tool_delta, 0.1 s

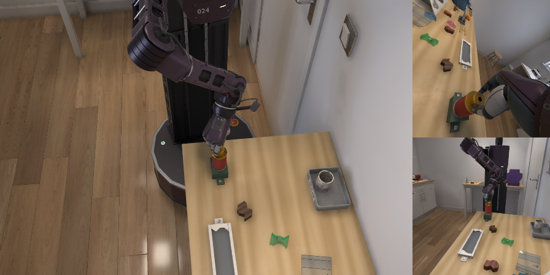R 27 1024 689, 0 100 0, -44 0 -90, 13, tips 9 22 104, 13 56 105, 5 38 53, -8 36 47, -18 35 43. Base. Camera 1146, -1 81 58, 100 1 0

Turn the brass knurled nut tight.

R500499500500500502504t500497500i501504500m500500500r500500500l500500500 B500500500
